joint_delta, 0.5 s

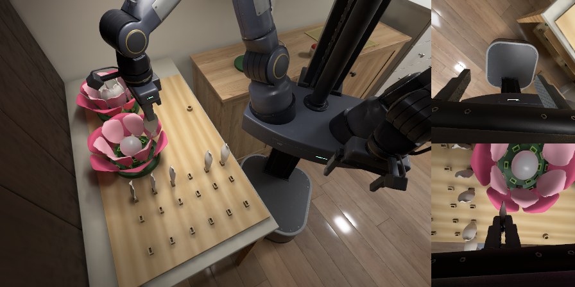R joints 25 6 -4 101 -21 64 12, 352 -443 253, -1 -3 -100, -54 -84 3, 5. L joints -32 14 -2 127 -22 51 45, 302 101 203, 0 0 -100, 0 -100 0, 100. Torso joints 571. Base. Camera 666 -121 684, -55 -22 -80, -39 92 2

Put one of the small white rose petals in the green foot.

R543574416355555570819501 B500500500
